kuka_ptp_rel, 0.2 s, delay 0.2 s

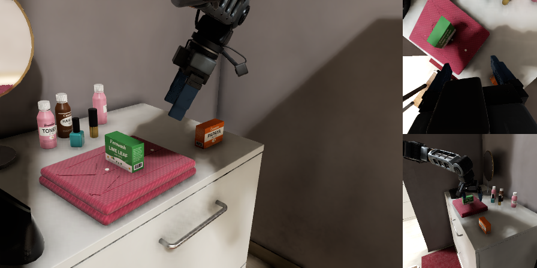R joints -32 75 101 95 129 91 64, 896 -56 919, 28 32 -90, 75 -66 0, 94. Torso joints 422. Camera 434 451 1139, 56 -74 -38, -78 -63 6

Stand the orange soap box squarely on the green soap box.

PTP_REL {A1 1.70, A2 0.36, A3 1.38, A4 0.85, A5 0.82, A6 -3.09, A7 4.33}
